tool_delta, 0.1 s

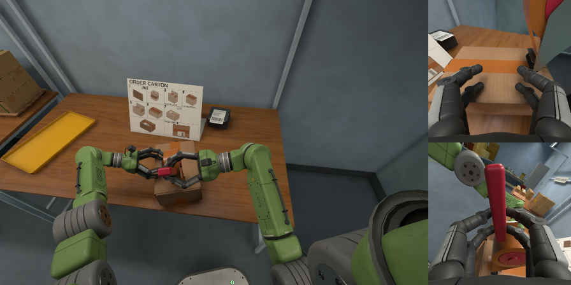R -130 480 285, -98 18 -8, -16 -47 87, 15, tips 18 -16 146, 18 15 146, -18 17 145, -18 -14 146. L -228 660 432, 89 42 17, 19 0 -98, 60, tips 18 38 146, 18 -38 147, -18 -38 147, -18 39 147. Base. Camera 802, 0 77 64, 100 0 0

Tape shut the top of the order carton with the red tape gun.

R505471500499500494485t501529484i499466481m499460474r499536478 L495500503500500500501t500500500i500500499m500501500r500505501 B500500500
